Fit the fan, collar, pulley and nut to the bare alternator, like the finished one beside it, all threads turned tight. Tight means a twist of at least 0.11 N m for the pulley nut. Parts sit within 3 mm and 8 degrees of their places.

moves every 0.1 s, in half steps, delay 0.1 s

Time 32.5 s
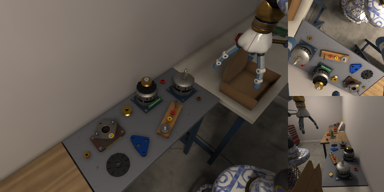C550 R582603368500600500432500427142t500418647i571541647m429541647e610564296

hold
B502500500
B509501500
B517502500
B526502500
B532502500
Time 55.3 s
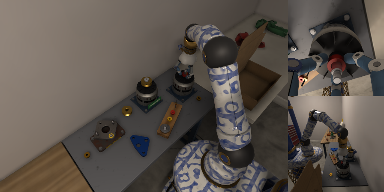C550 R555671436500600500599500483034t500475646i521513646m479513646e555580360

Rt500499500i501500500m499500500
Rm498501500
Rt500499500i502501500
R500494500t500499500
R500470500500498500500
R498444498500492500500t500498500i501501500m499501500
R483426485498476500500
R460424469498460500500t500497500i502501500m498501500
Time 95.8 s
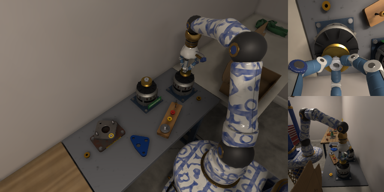C550 R555662436500600500400500503017t500484646i514508645m486508645e574577360

R500498500500614500500
R500498498502614500500
R498498498502616500500
R498498500500616500500
R500498500500614500500
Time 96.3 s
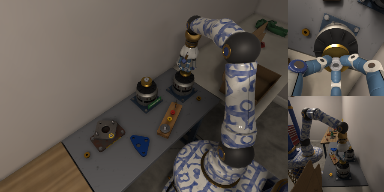C550 R555662436500600500455500589017t500484646i514508645m486508645e569577359

R500498500502614500500
R500498498502616500500
R500498498500616500500e490500497
R498498500500614500500
R500498500502614500500
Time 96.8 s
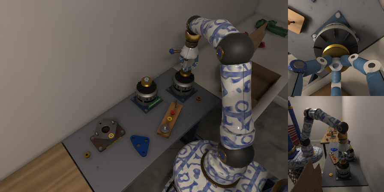C550 R555662436500600500556500583017t500484646i514508645m486508645e565577359

R500498498502614500500
R500498498500616500500
R498498498500616500500
R498498498502614500500
R498498498502614500500
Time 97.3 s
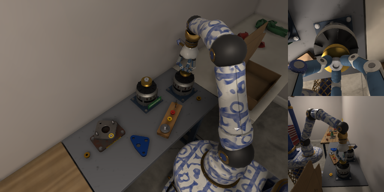C550 R555662436500600500599500490017t500484646i514508645m486509645e560578358

R500498500500614500500m516488490
R498498500500614500500
R498498498500590500500t500508496i490495495m508494495
R498498498500544500500t500499500i500499500m501500500
Ri501500500m499501500
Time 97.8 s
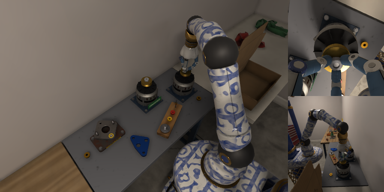C550 R555662436500600500551500414018t500483646i515508646m486509645e554579358

Rt500499500i501501500m499501500
R500498500500500500500t500499500m498501500
Rt500498500i501501500m497501500
Rt500494500i505504500m494503501
Rt500494500m494503501
Rt500495500
